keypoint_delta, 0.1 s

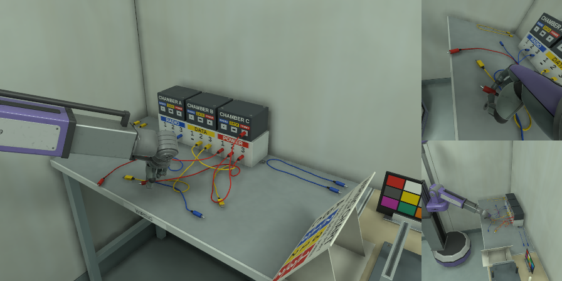R -215 636 919, -23 97 -9, -19 4 98, 0, tips 18 36 104, 19 60 104, 7 33 73, -8 29 67, -16 31 58. Base. Camera 1423, -1 46 89, 100 2 0

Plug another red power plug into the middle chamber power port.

R500498500500500500500499500t500502499i501496498m500499500r500501498l500500502 B500500500
